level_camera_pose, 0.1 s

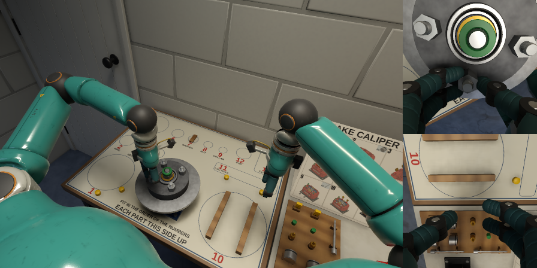R 202 497 346, 0 100 -1, 40 1 92, 28, tips 0 -23 145, 12 22 147, -12 22 146. L -129 578 426, 0 100 1, 47 1 -88, 12, tips 0 15 145, 12 -15 146, -12 -15 146. Base. Camera 710, 3 67 74, 100 -5 0
R551624336500600499540501592028t500500500i500500500m500500500 L468645357500600501547501412012t500500500i500500500m500500500 B500500500

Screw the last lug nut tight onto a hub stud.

Rm500499500 L467645357500600500499500400001t500491497i500508497m500507497
